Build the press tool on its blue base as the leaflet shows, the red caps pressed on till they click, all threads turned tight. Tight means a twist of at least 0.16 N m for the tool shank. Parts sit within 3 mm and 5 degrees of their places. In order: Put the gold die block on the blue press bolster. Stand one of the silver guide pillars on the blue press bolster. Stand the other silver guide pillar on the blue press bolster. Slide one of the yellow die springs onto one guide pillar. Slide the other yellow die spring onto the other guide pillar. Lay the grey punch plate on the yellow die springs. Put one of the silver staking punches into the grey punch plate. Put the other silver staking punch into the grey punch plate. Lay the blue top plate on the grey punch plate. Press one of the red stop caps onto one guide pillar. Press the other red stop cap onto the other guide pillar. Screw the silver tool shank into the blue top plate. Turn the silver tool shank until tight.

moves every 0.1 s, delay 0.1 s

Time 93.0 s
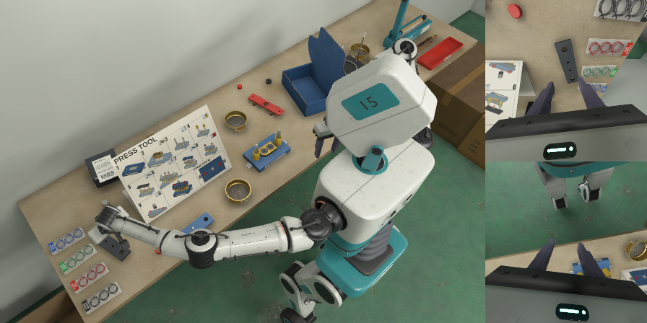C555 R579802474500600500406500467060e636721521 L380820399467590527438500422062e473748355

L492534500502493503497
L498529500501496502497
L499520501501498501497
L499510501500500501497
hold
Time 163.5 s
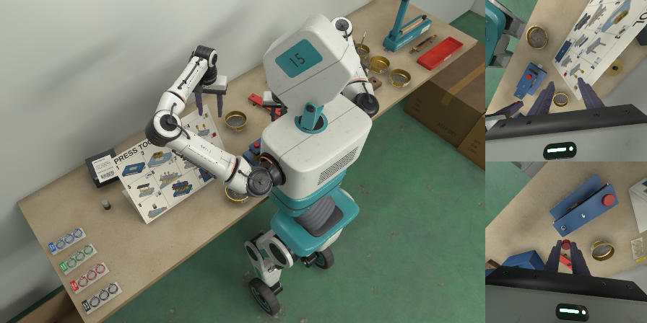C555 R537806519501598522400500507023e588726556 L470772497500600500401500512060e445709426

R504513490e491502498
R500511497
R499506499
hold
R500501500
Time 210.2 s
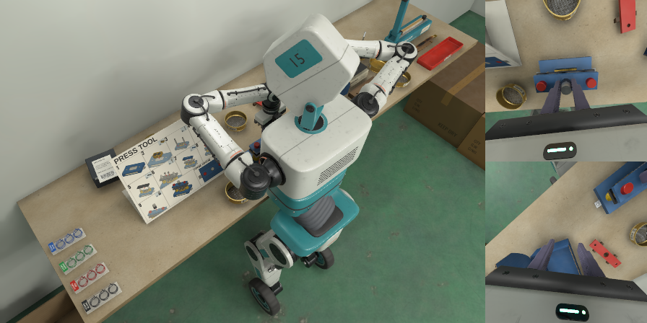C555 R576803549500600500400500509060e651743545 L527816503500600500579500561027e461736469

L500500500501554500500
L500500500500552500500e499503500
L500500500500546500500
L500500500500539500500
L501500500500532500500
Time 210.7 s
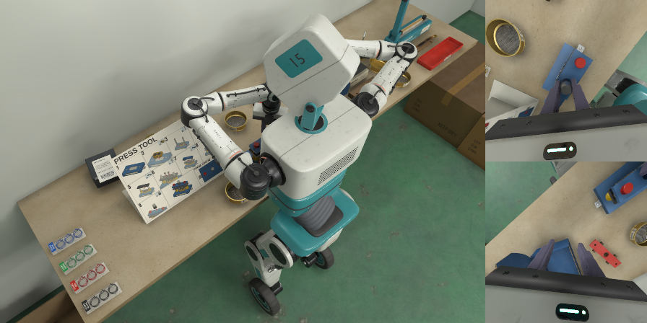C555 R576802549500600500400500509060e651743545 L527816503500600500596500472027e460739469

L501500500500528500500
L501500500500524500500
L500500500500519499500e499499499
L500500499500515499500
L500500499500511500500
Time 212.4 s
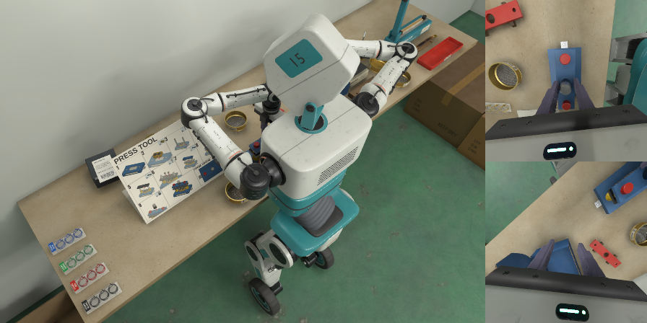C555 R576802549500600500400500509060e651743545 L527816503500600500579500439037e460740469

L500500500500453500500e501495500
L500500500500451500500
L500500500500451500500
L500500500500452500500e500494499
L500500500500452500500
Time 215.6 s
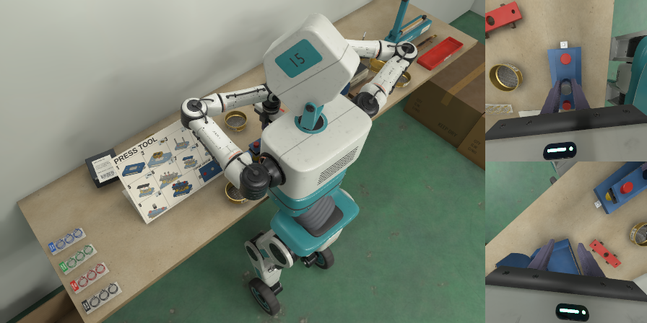C555 R576803549500600500400500509060e651743545 L527816504500600501569500427027e460741469

hold
L500500499500500500511
hold
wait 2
L500500500
hold
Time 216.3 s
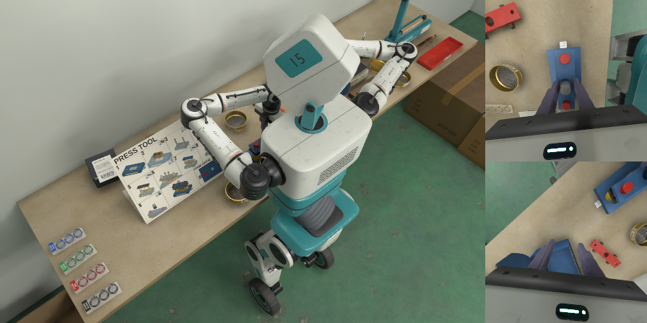C555 R576802549500600500400500509060e651743545 L527816503500600501568501427037e460741469

hold
hold
hold
hold
L500500500500500500522
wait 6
L500500500500502500500
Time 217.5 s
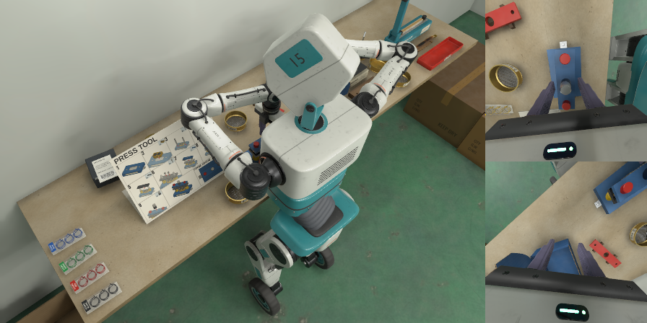C555 R576802549500600500400500509060e651743545 L527816503500600501568500427059e460741469

L500500500500504500505
L500502501
L499504501
L499509501e500500500
L500512500e501502501
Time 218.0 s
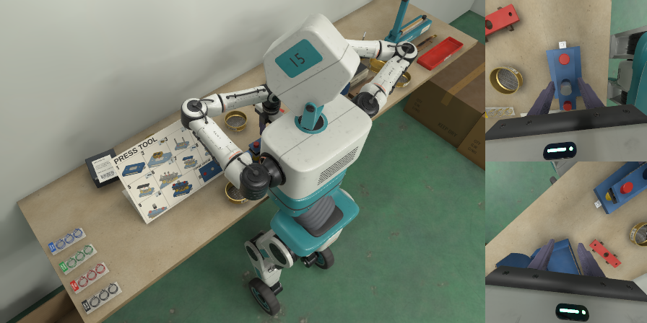C555 R576802549500600500400500509060e651743545 L527817504500600501566500424059e460742469

L501510500
L500507500
L500504500
hold
hold
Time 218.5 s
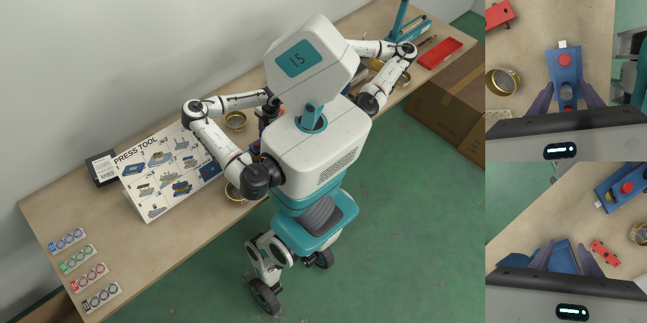C555 R576802549500600500400500509060e651743545 L527822504500600500566500425064e460743470

L500500500500500500460
L500500500500500500460
L500500500500500500460
L500500500500500500460
L500500500500500500490
L500500500500500500490
L500500500500500500490
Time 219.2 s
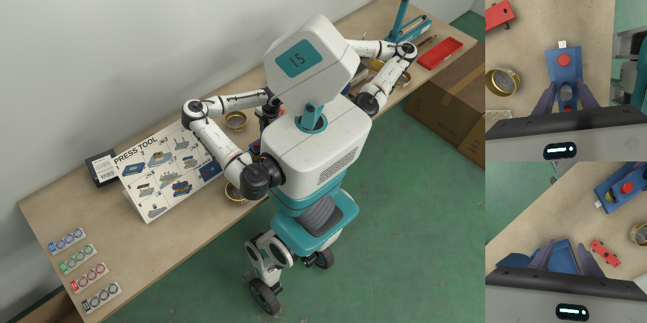C555 R576802549500600500400500509060e651743545 L527822504500600500565500424050e460743470

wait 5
L499500500500497500500
L499500500500495500500
L499500500500496500500
hold
hold
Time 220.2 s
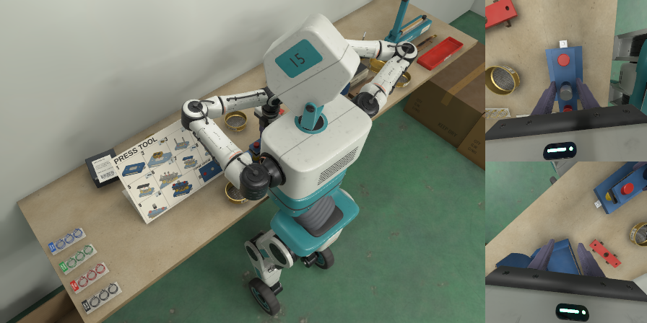C555 R576802549500600500400500509060e651743545 L527822504500600500568500427049e460743469

hold
hold
L500500500500499500516
hold
hold
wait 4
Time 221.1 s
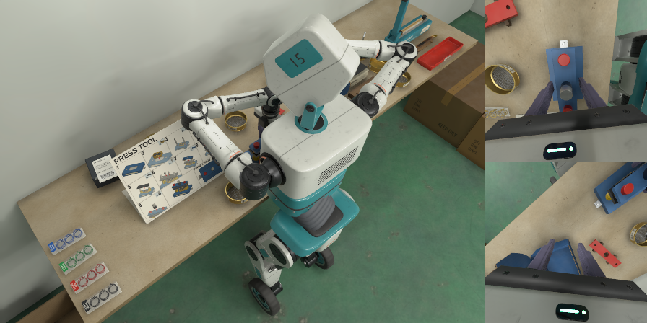C555 R576802549500600500400500509060e651743545 L527822504500600500569500427065e460743469

hold
L500488500
L500475500
L500465500
L499459500
L497457503499499500500
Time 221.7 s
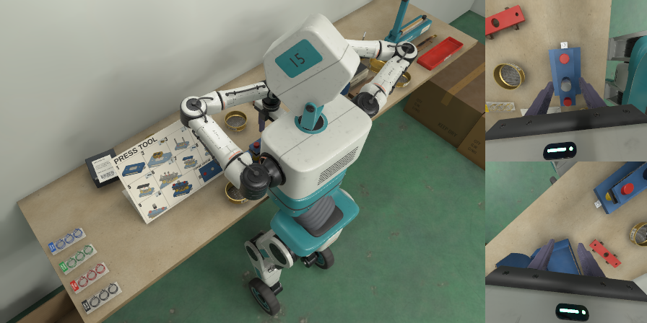C555 R576802549500600500400500509060e651743545 L527810504500600501569500427065e460739469

L495459506499496500511e502477495
L492465510500491500500
L489471514500486500520
L486475517499484500500
L485477518500484500520
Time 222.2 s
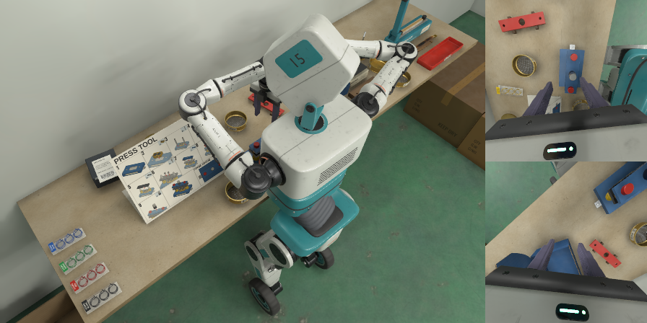C555 R576802549500600500400500509060e651743545 L521788510500600500582500442086e461727466

L487481515500487500500
L490485511500490500500
L495492506500494501500
hold
L500500501
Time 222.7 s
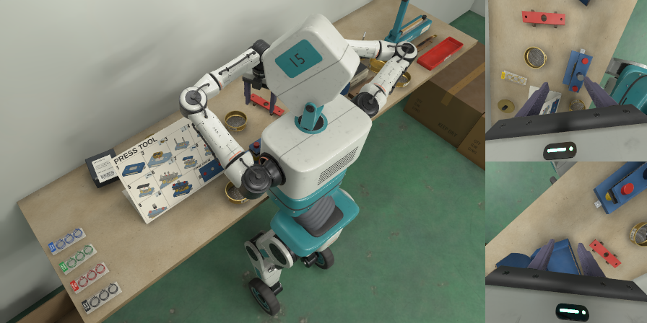C555 R576802549500600500400500509060e651743545 L517782515500600500590500456090e461724465

hold
hold
hold
hold
hold
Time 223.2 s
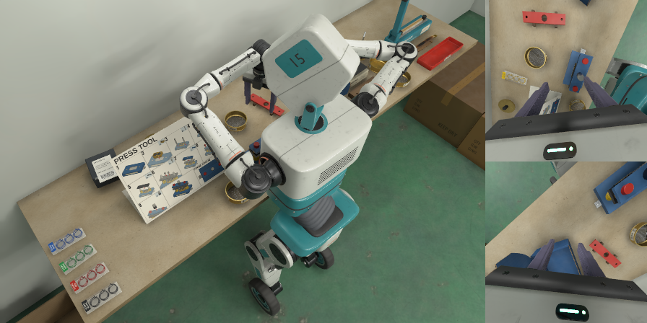C555 R576802549500600500400500509060e651743545 L517782515500600500590500456090e462724465

hold
hold
hold
hold
hold
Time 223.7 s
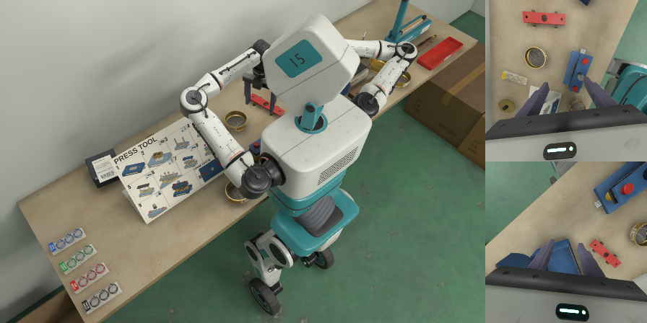C555 R576802549500600500400500509060e651743545 L517782515500600500590500456090e462724465

done
